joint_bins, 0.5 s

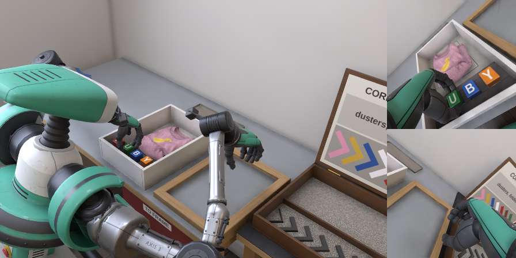R joints 122 82 -70 124 -97 82 -141, 515 -289 167, 10 0 -100, 99 7 10, 34, tips 15 22 125, 21 71 125, 4 71 125, -13 71 121, -28 74 109. L joints 128 47 -83 142 83 -96 96, 391 76 71, -11 0 -99, -99 -4 11, 36, tips 14 -20 125, 24 -71 125, 7 -72 125, -10 -43 56, -22 -42 51. Torso joints 90. Base. Camera -187 -861 873, 56 61 -56, 74 -67 2

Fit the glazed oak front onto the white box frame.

128 128 128 128 128 128 128 89 128 128 128 128 128 128 128 128 128 128 128 128 128 128 128 136 126 141 118 144 121 120 94 129 127 128 128 128 128 128 128 128 128 129 132 128 129 131 128 128 128 128
